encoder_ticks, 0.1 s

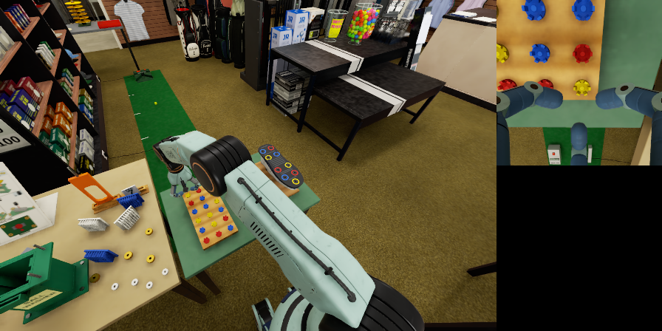R joints -26 61 56 -4 57 -43, 578 290 67, -1 0 -100, 34 94 -1, 38, tips 0 -27 133, 23 14 132, -23 13 132. Torso joints 285. Base. Camera 45 184 773, 62 -22 -76, -34 -94 0
1756,2746,2680,2006,2699,1562,38,0,-27,133,23,14,132,-23,13,132,285,0,0,2048

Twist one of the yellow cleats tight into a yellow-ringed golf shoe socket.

1756,2757,2670,2006,2699,1563,39,0,-27,133,23,14,133,-23,13,133,285,0,0,2048
